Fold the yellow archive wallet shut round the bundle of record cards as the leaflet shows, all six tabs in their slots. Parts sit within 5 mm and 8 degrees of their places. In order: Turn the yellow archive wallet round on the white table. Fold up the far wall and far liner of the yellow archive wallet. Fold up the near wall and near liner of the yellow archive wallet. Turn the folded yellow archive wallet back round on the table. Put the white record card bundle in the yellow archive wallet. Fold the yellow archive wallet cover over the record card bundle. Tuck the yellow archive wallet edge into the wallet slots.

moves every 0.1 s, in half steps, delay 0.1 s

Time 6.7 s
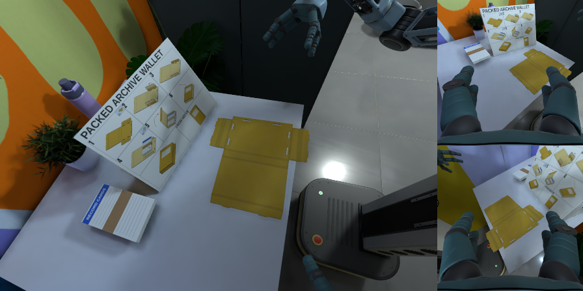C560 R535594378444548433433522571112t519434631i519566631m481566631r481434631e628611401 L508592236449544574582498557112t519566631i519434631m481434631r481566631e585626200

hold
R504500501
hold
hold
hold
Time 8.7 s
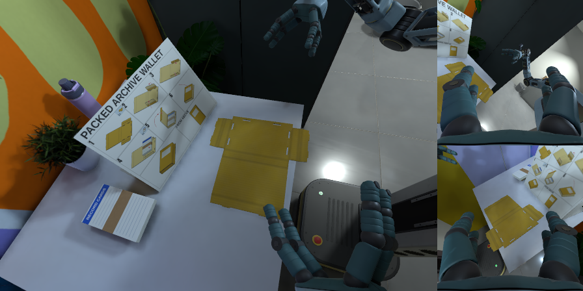C560 R536594379444548433434522571112t519434631i519566631m481566631r481434631e628611400 L524570266510495599558419490112t519566631i519434631m481434631r481566631e577615187

L464424518557544342500e474446461
L413438503557534330500e475446465
L356460487558520319500e475450471
L301490469561500315500e475460480
L260532449559480317500e474474492
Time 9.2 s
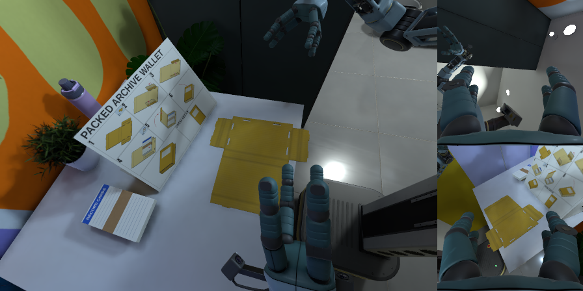C560 R536594379444548433434522571112t519434631i519566631m481566631r481434631e628611400 L504556267492446584446432451112t519566631i519434631m481434631r481566631e571604180

L250578437554464324500e472490504
L274622435541458332500e474502514
L319660450528464340500e473510520
L373688473515476346500e467512525
L427704501504492354500e464512528
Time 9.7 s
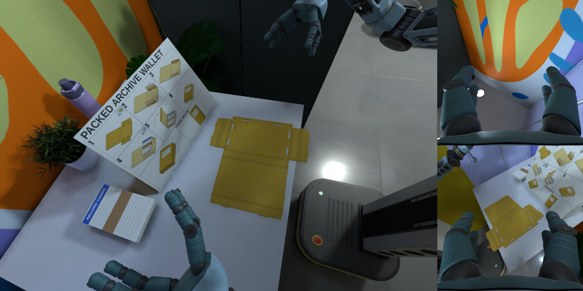C560 R536594379444548433434522571112t519434631i519566631m481566631r481434631e628611400 L460577255424474560435524428112t519566631i519434631m481434631r481566631e566602181

L482706525495508359500e458508531
L528690540488524368500e454500529
L568662546486540381500e451488526
L594626545486552395500e451482524
L609586536490558408500e453478521
